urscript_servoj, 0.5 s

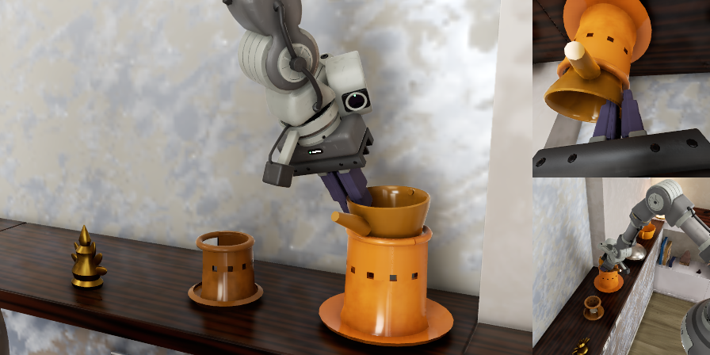R joints 37 54 1 103 19 -13 -38, 522 -370 948, 44 -39 -81, 38 90 -22, 9. Torso joints 250. Camera -305 -379 1152, 97 14 -21, 15 -99 0
servoj([0.6438, 0.9357, 0.0259, 1.7918, 0.3351, -0.2219, -0.6561])
rq_move(231)
set_torso([0.250])

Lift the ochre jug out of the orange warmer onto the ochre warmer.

servoj([0.6358, 0.8888, 0.0136, 1.8094, 0.3407, -0.1887, -0.6549])
rq_move(255)
